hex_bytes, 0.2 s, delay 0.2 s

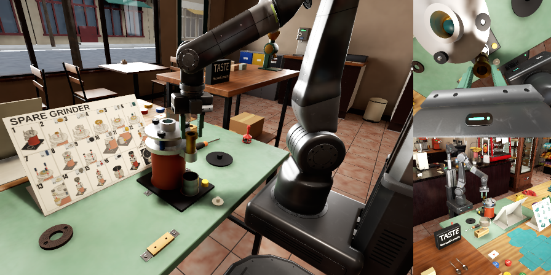R -32 284 618, 0 100 0, 94 0 35, 41. Base. Camera 515, 2 43 90, 100 -5 0

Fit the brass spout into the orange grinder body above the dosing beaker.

7FE7FF8A3800800800B6D800800800
